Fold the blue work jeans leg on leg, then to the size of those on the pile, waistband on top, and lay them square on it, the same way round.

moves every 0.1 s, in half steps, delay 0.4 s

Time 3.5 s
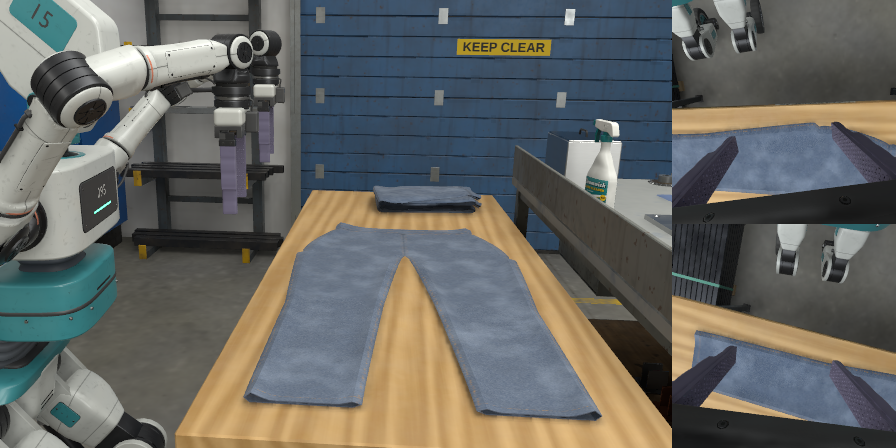C516 R459568529500600500497500600128e414514471 L463562632500600500497500600128e398521660

hold
E510500
E534502
E567504
E600505
E621506
E627506
E616506
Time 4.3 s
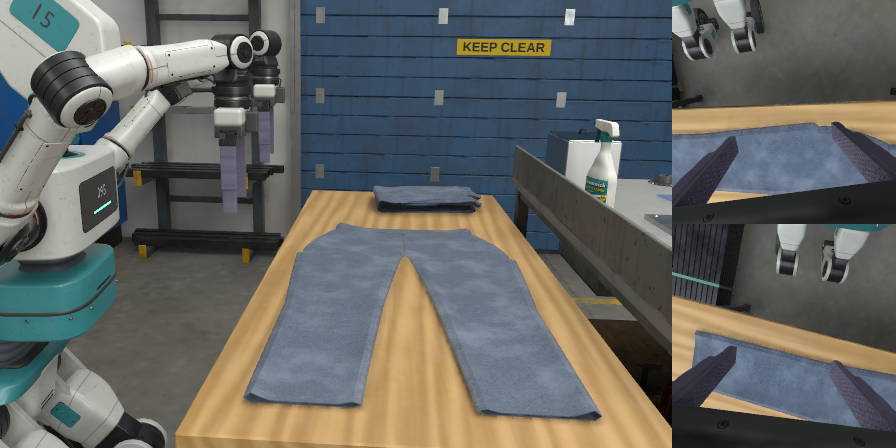C516 R459568529500600500497500600128e414514471 L463562632500600500497500600128e398521660

E589505
E554503
hold
hold
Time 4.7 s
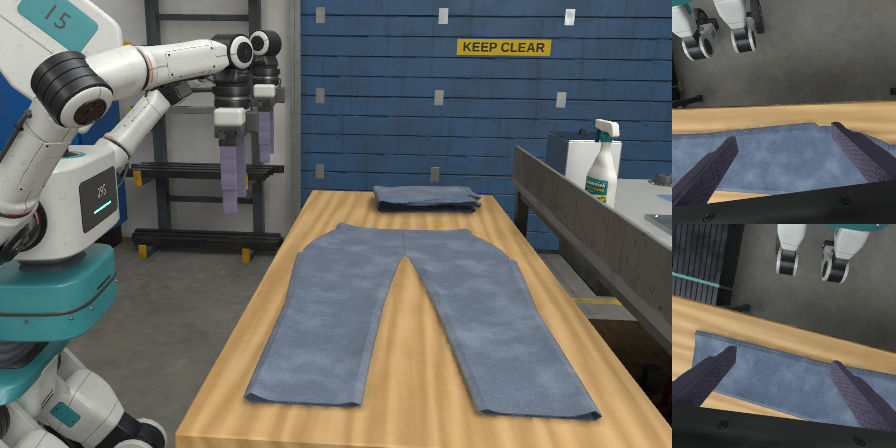C516 R459568529500600500497500600128e414514471 L463562632500600500497500600128e398521660

hold
hold
hold
hold
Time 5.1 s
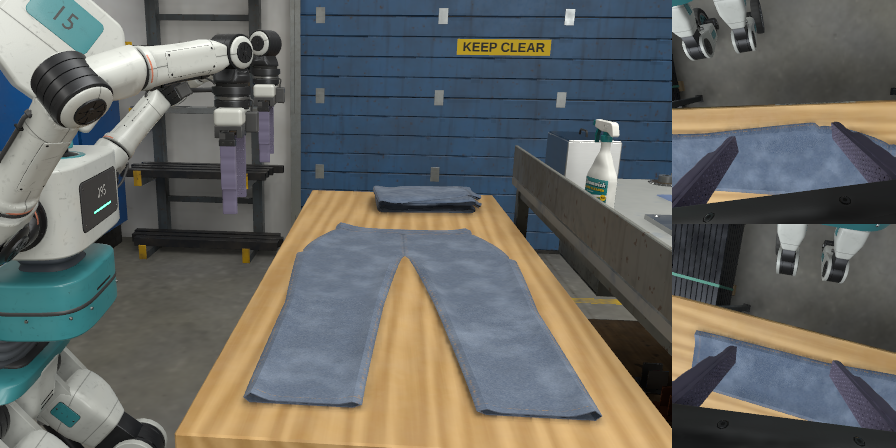C516 R459568529500600500497500600128e414514471 L463562632500600500497500600128e398521660

E496502
E478517
E448543
E417570
E396587
E395588
E413572
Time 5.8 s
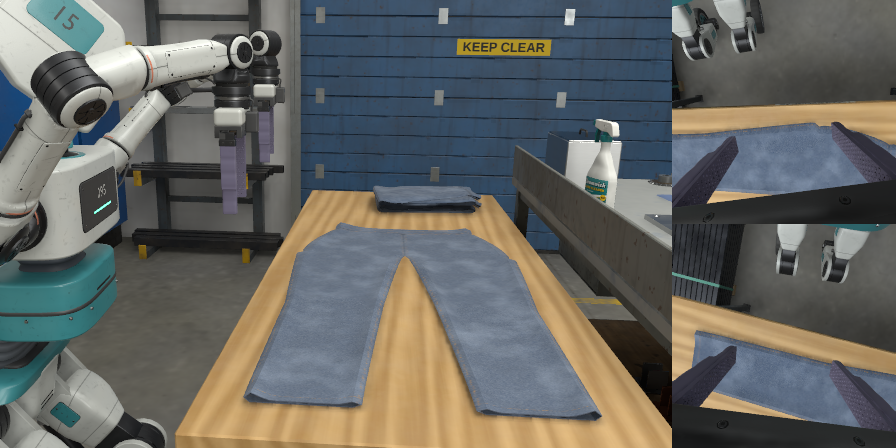C516 R459568529500600500497500600128e414514471 L463562632500600500497500600128e398521660

E446545
hold
hold
hold
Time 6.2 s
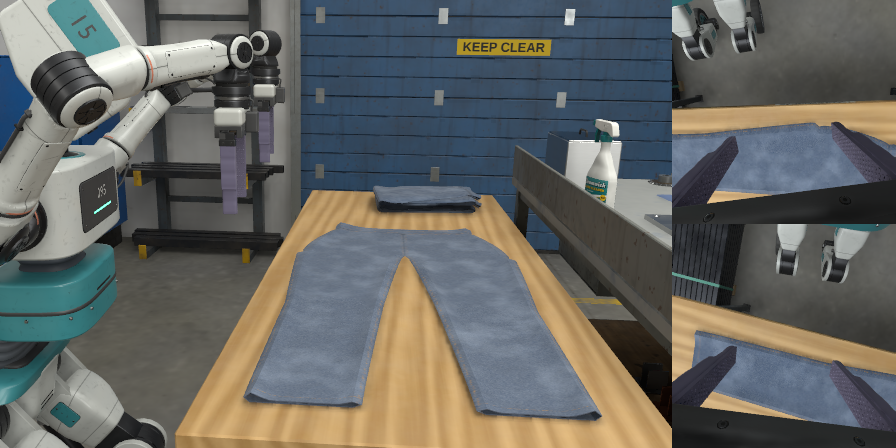C516 R459568529500600500497500600128e414514471 L463562632500600500497500600128e398521660

hold
hold
hold
hold
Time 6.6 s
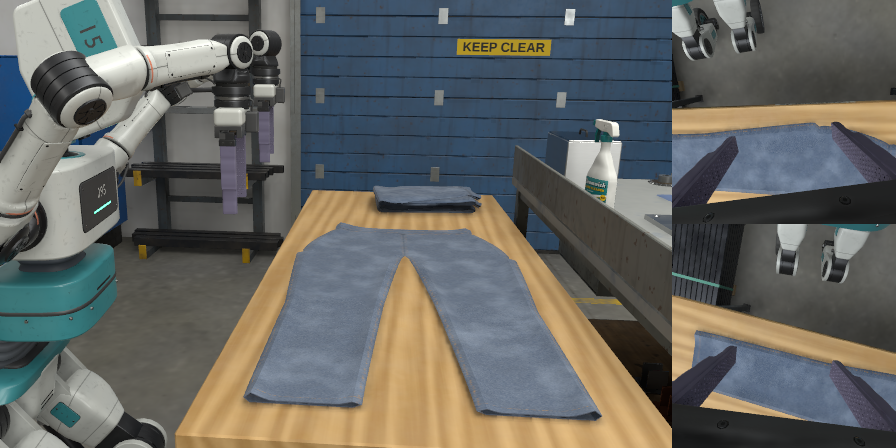C516 R459568529500600500497500600128e414514471 L463562632500600500497500600128e398521660

L500498502
L498496508
L496494514502498498500
L493490522502496496500e482494507
L491486530502496496500e476492507
L487484538502496496500e472492509
L485482544502496496500e468492511
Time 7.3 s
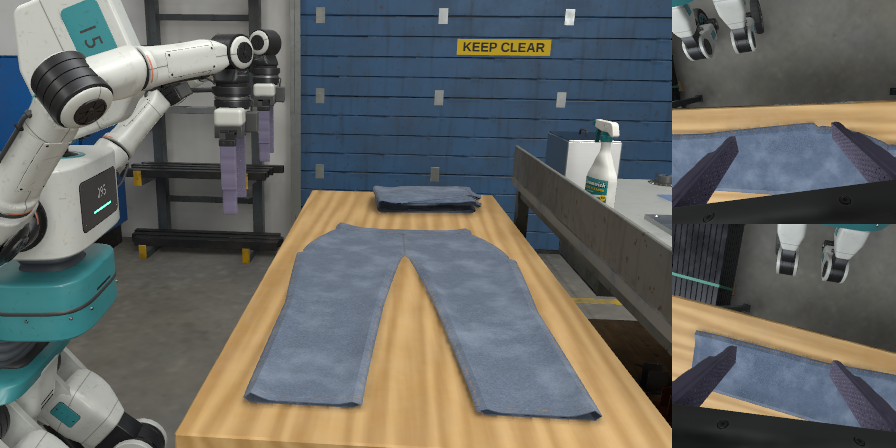C516 R459568529500600500497500600128e414514471 L462562633500600500497500600128e398521660

L481480547502496494500e462494515
L476480553502494494500e457496517
L472480559500494494500e453496519
L468480565500494492500e449498518
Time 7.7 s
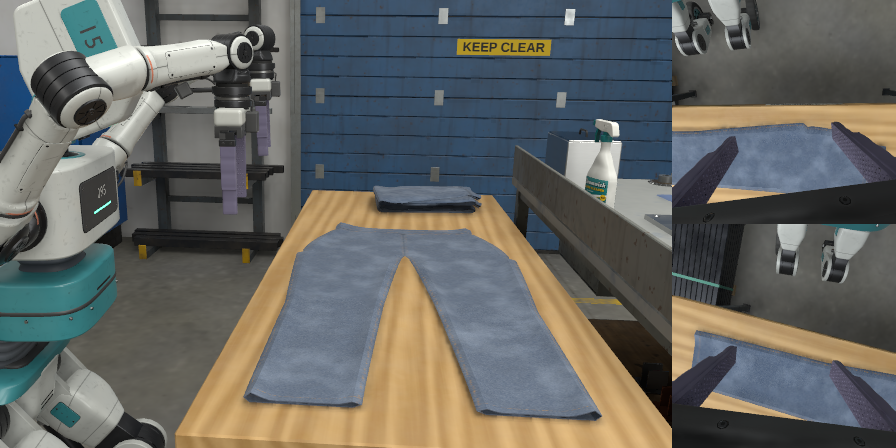C516 R459568529500600500497500600128e414514471 L460559640503600502493498600128e393520662

L462482567500494492500e445502520
L458484569498494494500e443504520
L454488569498494494500e443508520
L452496569496494494500e441514522
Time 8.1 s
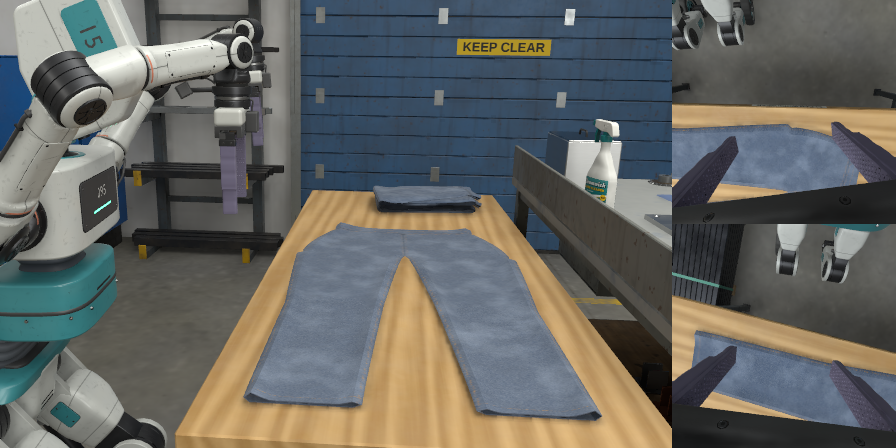C516 R459568529500600500497500600128e414514471 L455554652508600502489499599128e384518665

L450502569494496494500e439520522
L448508566492496494500e439526522
L446516560492498494500e441532524
L448522556490500494500e445538524
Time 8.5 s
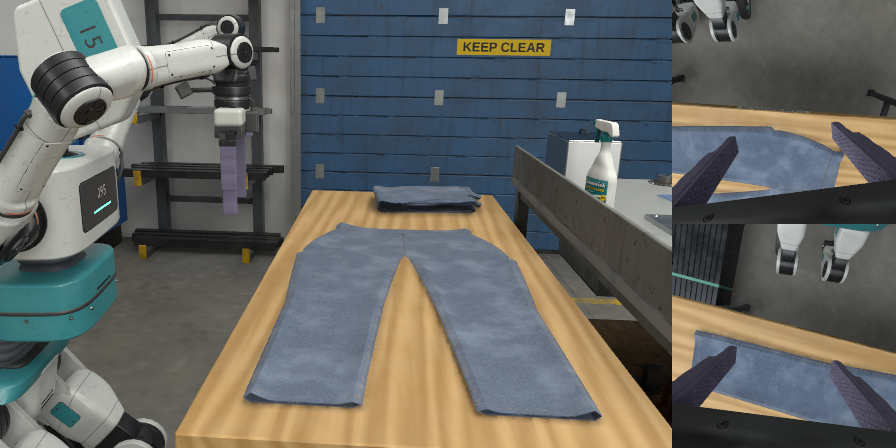C516 R459568529500600500497500600128e414514471 L445551667514599501485501599128e372520670

L452530551488504494500e449542522
L457538543488506494500e455546521
L461544535488508494500e461550521
L469548527486510494500e467554521
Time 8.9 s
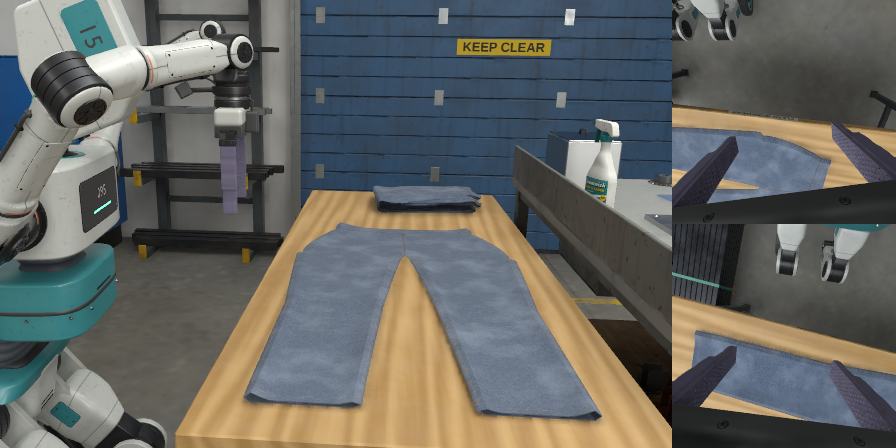C516 R459568529500600500497500600128e414514471 L434554681520598495483509598128e358526676

L477552517486514494500e475552519
L484554510486516494500e483556520
L492554500486518492500
L500552492486522492500
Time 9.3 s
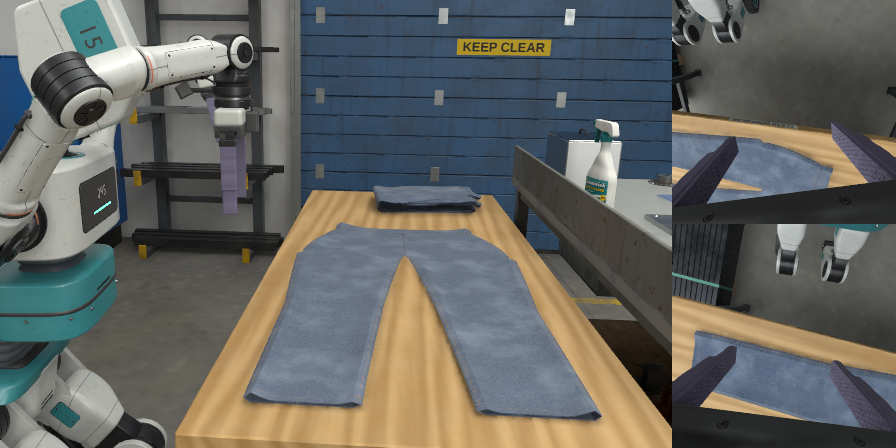C516 R459568529500600500497500600128e414514471 L425562690525595483489520597128e348537681

L508550486488524492500e510552516
L515546480490526492500e518556517
L519542473492528492500e518550513
L523536469494528492500e524540511
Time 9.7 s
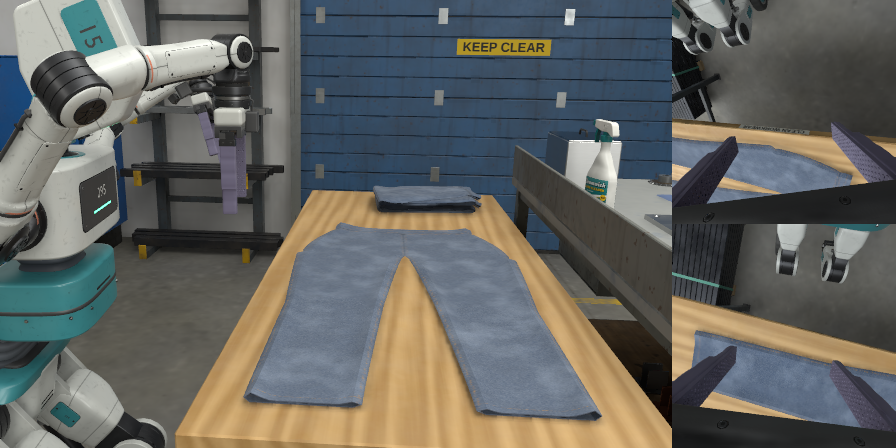C516 R459568529500600500497500600128e414514471 L422574691528591469504531595128e344549685

L527530465494528492500e526536509
L527524463496528490500e534532511
L527518461498530490500e532526507
L527514461500530490500e534518507
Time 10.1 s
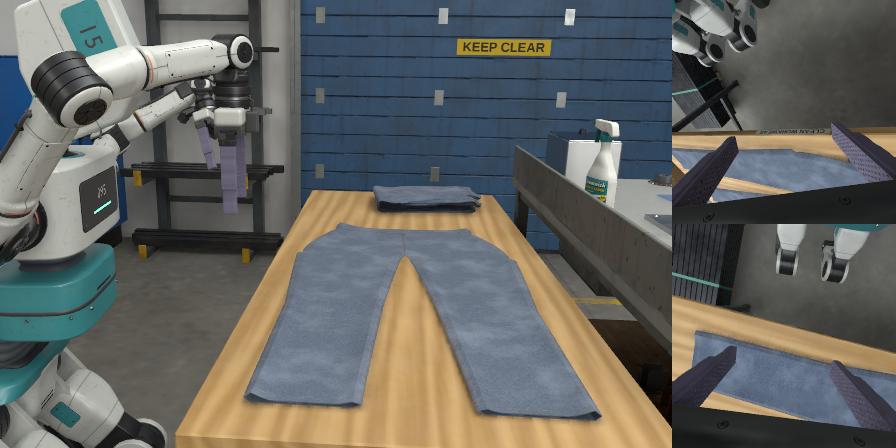C516 R459568529500600500497500600128e414514471 L425584686527586457525537590128e346560688

L527510461500528492500e534512505
L527506463502526490500e534508505
L523504467504526490500e530506501
L521500469504524492500
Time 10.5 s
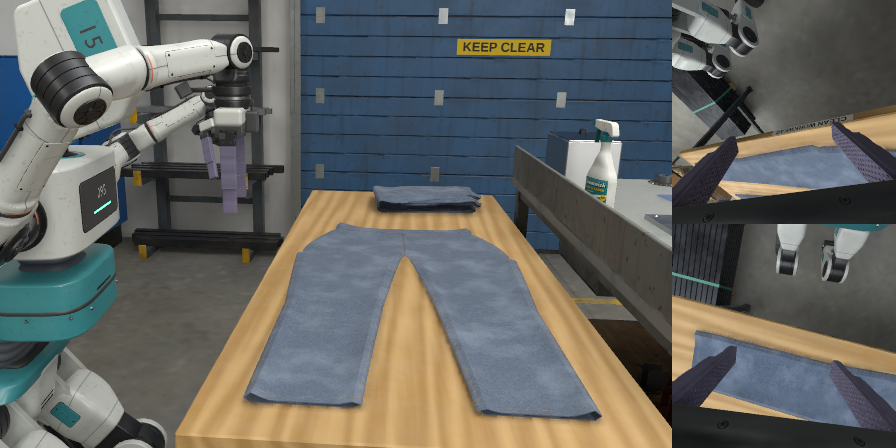C516 R459568529500600500497500600128e414514471 L431589678522583450547536581128e353567690

L519496471504522492500
L517496472504520492500
L515496476506518494500e524494499
L513494478506516494500e522494499
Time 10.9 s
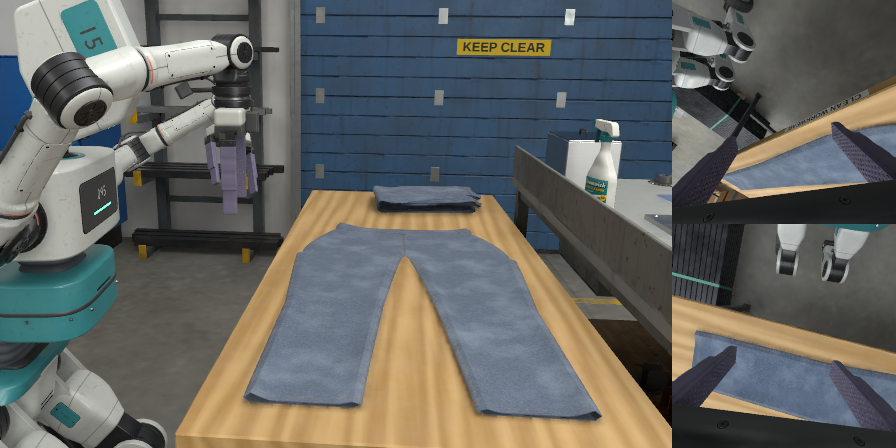C516 R459568529500600500497500600128e413515471 L437590670517583447565531570128e360570691

L511494482504514494500e518494499
Re500500498 L508496486504512496500e512488498
L506496488504512496500e508488496
L506494488504510496500e508490496
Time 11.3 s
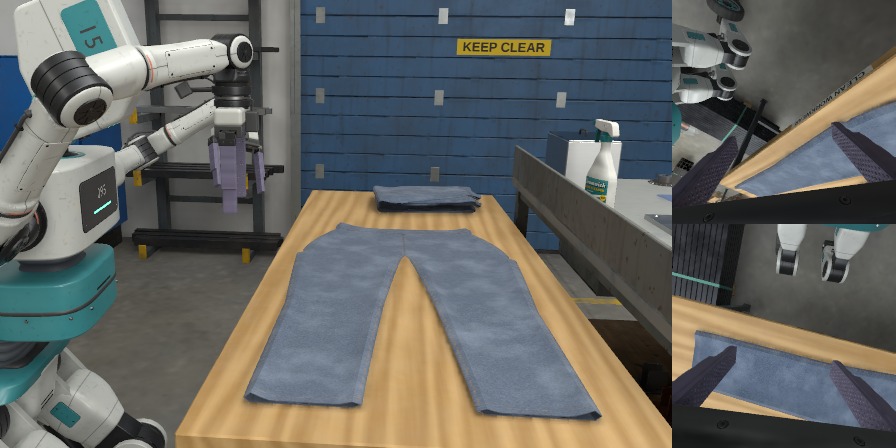C516 R459568529500600500497500600128e414514471 L441589664514585449576525560128e366569691

L504496492504506498500e506492496
L502498496502504498500
hold
hold
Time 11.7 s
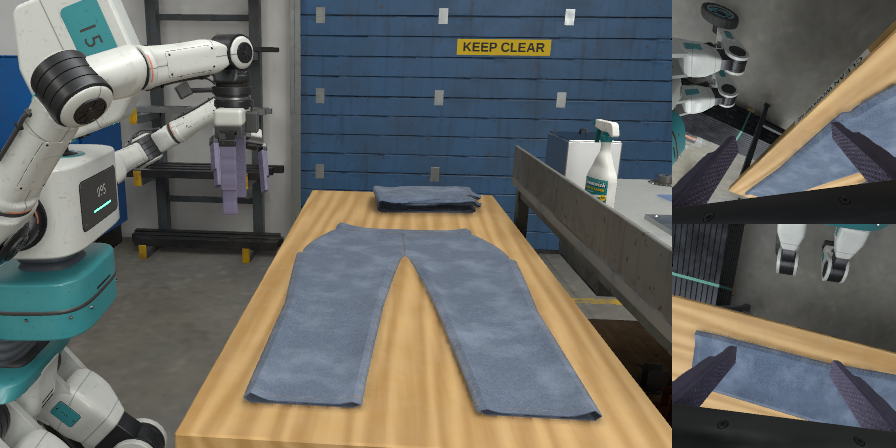C516 R459568529500600500497500600128e414514471 L442588661512586450582520554128e369568690

hold
B500500503
B501500511
B501500521
B502500532
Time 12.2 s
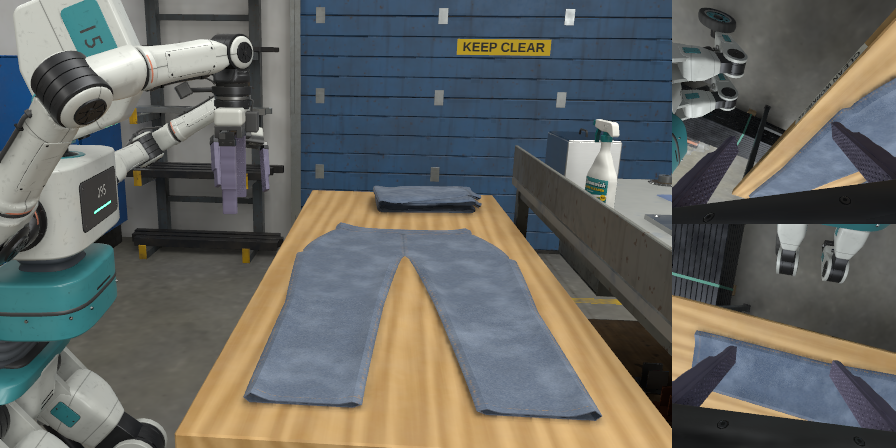C516 R459568529500600500497500600128e414514471 L443588660511586451583518552128e370567690

R500500502 L498500502 B503500542
B503500551
B503500559
B504500566
